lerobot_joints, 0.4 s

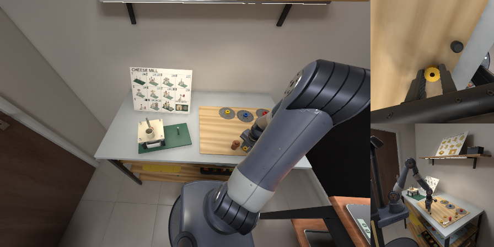R joints 32 34 110 0 37 -157, 359 -186 24, 0 0 -100, -82 -58 0, 27. Torso joints 521. Base. Camera 16 155 680, 62 2 -78, 3 -100 0
{"j1.pos": 31.8, "j2.pos": 33.7, "j3.pos": 109.8, "j4.pos": -0.2, "j5.pos": 36.7, "j6.pos": -156.8, "grip.pos": 25, "t1.pos": 520.6, "forward.pos": 0.0, "left.pos": 0.0, "turn_left.pos": 0.0}

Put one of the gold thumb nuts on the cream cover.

{"j1.pos": 32.0, "j2.pos": 32.1, "j3.pos": 109.9, "j4.pos": 0.2, "j5.pos": 37.8, "j6.pos": -156.8, "grip.pos": 1, "t1.pos": 520.6, "forward.pos": 0.0, "left.pos": 0.1, "turn_left.pos": 0.0}
